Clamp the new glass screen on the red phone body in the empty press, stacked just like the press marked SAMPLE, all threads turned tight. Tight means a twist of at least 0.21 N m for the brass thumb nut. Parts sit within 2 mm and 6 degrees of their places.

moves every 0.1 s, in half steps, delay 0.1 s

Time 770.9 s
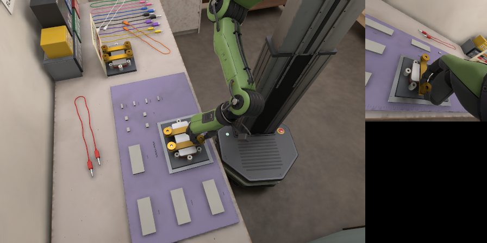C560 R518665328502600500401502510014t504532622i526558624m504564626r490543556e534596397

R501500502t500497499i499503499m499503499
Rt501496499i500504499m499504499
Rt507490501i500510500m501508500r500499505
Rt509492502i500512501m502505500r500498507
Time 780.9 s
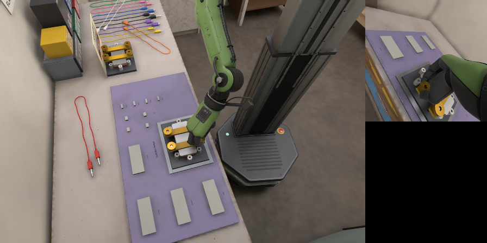C560 R518665329502600502428503430018t513530624i524563626m507563625r490541558e521579409

Ri498476490r500501499
hold
hold
hold
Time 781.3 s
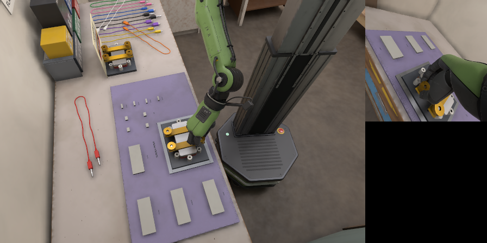C560 R518665330501600502428503430017t515530624i527562626m507563625r490542556e520578409

R507498495499532498500
R507498495501564497500
R507498493501580497500
R504498492502582499500t513542478m497480490r500501500
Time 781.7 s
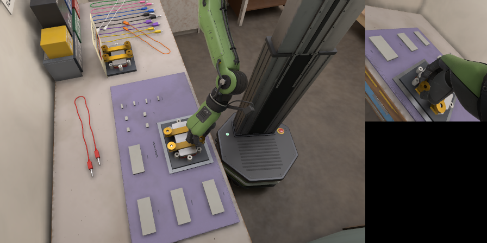C560 R518665329503600502415503447016t511531624i529560625m508563625r490543556e524583408

R504498495500584500500t517542478i492481491m497478489
R502498496499578503500
R501498497501550502500t518540478m502481490
R501498497501522502500
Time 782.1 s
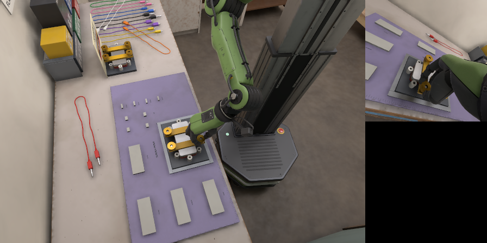C560 R518665329503600500400503501012t506533623i528557624m503563625r490543556e533594400

Rt523539478i492482491m501478488
Rt517530487i493485493m498482492
Rt507511497i497495498m497493498
Rt499500500i500500499m496500500
